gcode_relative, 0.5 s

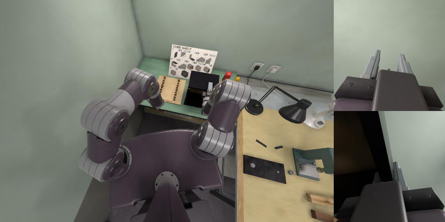R 497 -432 1085, 91 -41 0, 0 0 100, 20. L 526 97 1242, 85 52 0, 1 0 -100, 42. Base. Camera 3 -13 1850, 41 -7 -91, -18 -98 0

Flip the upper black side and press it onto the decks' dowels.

T1 G91 G1 X-0.2 Y-0.1 Z-7.7 A0.0 B0.0 C0.0 S0.0
